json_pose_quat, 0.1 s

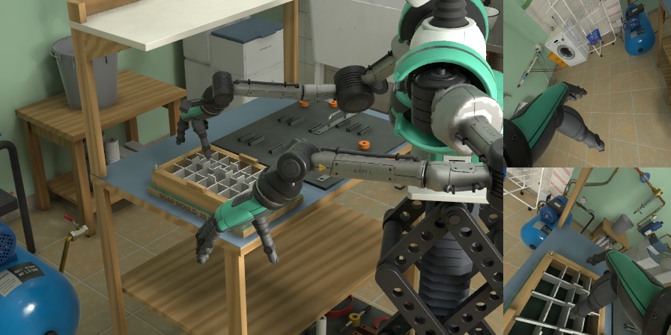R 627 -231 919, 4 0 -100, 81 -59 3, 96, tips 15 -12 123, 23 102 126, 7 106 125, -10 40 66, -22 39 59. L 336 449 1069, 0 0 -100, -100 0 0, 96, tips 15 12 123, 21 -106 124, 4 -106 125, -13 -107 122, -28 -104 102. Base. Camera 46 1548 1833, 21 -86 -47, -98 -22 -3
{"right": {"position": [0.627, -0.231, 0.919], "rotation": [0.010, 0.891, 0.454, 0.015], "gripper": 0.096, "thumb": [0.015, -0.012, 0.123], "index": [0.023, 0.102, 0.126], "middle": [0.007, 0.106, 0.125], "ring": [-0.010, 0.040, 0.066], "little": [-0.022, 0.039, 0.059]}, "left": {"position": [0.336, 0.449, 1.069], "rotation": [0.001, -0.707, 0.707, -0.002], "gripper": 0.096, "thumb": [0.015, 0.012, 0.123], "index": [0.021, -0.106, 0.124], "middle": [0.004, -0.106, 0.125], "ring": [-0.013, -0.107, 0.122], "little": [-0.028, -0.104, 0.102]}, "base": [0.000, 0.000, 0.000]}

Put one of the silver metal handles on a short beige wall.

{"right": {"position": [0.622, -0.233, 0.920], "thumb": [0.015, -0.010, 0.124], "index": [0.024, 0.103, 0.125], "middle": [0.007, 0.104, 0.125], "little": [-0.021, 0.039, 0.059]}}
